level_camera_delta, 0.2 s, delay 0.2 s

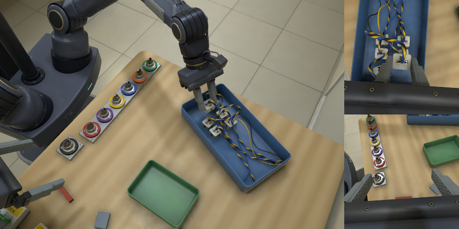R -267 538 212, 52 66 54, 70 2 -71, 110. L 102 647 438, 26 88 -40, -83 0 -55, 32. Camera 741, 0 85 53, 100 0 0

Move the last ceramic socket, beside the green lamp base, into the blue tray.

R500500500500500500500 L484542509499501499469
